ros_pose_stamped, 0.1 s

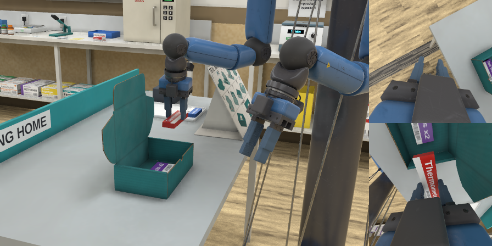R 368 -260 160, -12 -12 -99, 61 -80 3, 39. L 495 221 220, 46 -1 -89, -2 -100 0, 34. Base. Camera 1080 796 546, -55 -78 -31, -82 57 2
right_pose: {position: {x: 0.3681, y: -0.2597, z: 0.1603}, orientation: {x: 0.944, y: 0.318, z: -0.075, w: 0.040}}
right_gripper: {position: 0.0388}
left_pose: {position: {x: 0.4953, y: 0.2215, z: 0.2204}, orientation: {x: 0.971, y: -0.009, z: 0.237, w: 0.002}}
left_gripper: {position: 0.0343}
base: {forward: 0.0000, left: 0.0000, turn_left: 0.000}

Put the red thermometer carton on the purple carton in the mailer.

right_pose: {position: {x: 0.4161, y: -0.2206, z: 0.1470}, orientation: {x: 0.944, y: 0.318, z: -0.077, w: 0.036}}
right_gripper: {position: 0.0340}
left_pose: {position: {x: 0.4955, y: 0.2215, z: 0.2202}, orientation: {x: 0.971, y: -0.009, z: 0.237, w: 0.003}}
base: {forward: 0.0002, left: 0.0001, turn_left: 0.000}
